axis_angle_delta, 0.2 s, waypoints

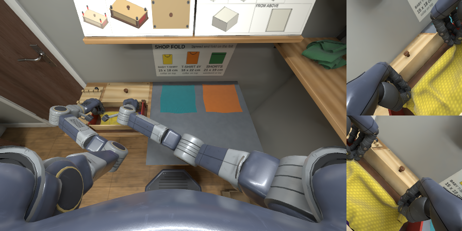R 504 258 74, 17 5 -98, 95 27 18, 0, tips 15 40 124, 22 51 126, 5 49 125, -13 47 122, -28 49 109. L 506 433 74, 17 -6 -98, -95 27 -18, 0, tips 15 -35 123, 21 -48 125, 5 -44 124, -12 -47 122, -28 -49 109. Base. Head 0 60. Camera 100 3 724, 50 0 -87, 0 -100 0

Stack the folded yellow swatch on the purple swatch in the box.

right position: 0.5 -0.1 -0.8; rotation: 0.17 -0.99 0.02 2.5; gripper: 0.0; thumb: 0.5 3.4 -1.9; index: -0.3 -2.0 -1.0; middle: 0.0 -0.9 -0.5; ring: 0.0 0.1 0.0; little: 0.0 0.1 0.0
left position: 0.5 0.0 -0.9; rotation: -0.28 -0.96 0.01 2.0; thumb: 0.4 -3.1 -1.5; index: -0.3 1.9 -0.9; middle: 0.0 0.7 -0.4; ring: 0.0 -0.1 0.0; little: 0.0 -0.1 0.0
base: 0.0 0.0 0.0
